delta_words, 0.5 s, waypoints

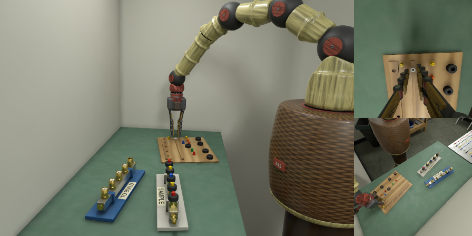R 7 439 1474, 1 100 0, 99 -1 13, 20. Base. Camera 1333, 1 24 97, 100 -3 0

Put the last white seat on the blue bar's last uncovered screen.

R right 1 down 21 near 1 tipaway 0 B500500500
